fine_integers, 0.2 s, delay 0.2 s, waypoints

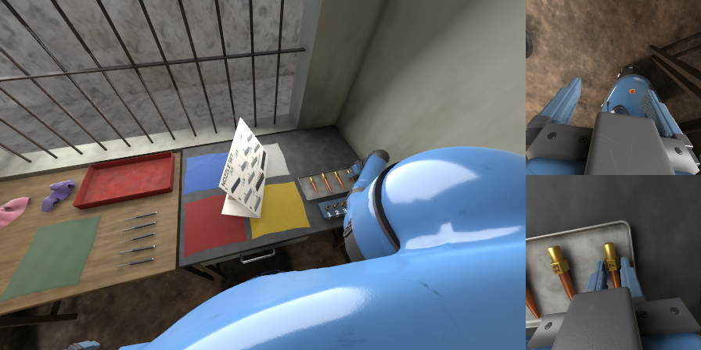R 409 -721 862, 26 -5 -96, -18 -98 0, 24. L 180 550 883, 0 0 -100, 71 -71 0, 94. Base. Head -25 54. Camera 97 -30 1661, 53 -24 -81, -41 -91 0
40909,-72080,86172,30765,-2822,4151,2362,17956,54989,88279,29026,12012,-57,9400,0,0,0,-4276,9469

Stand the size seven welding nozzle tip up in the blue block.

40909,-72067,86145,30730,-3019,4169,0,17930,54959,88300,29025,12012,-58,9400,-7,55,2,-4276,9469
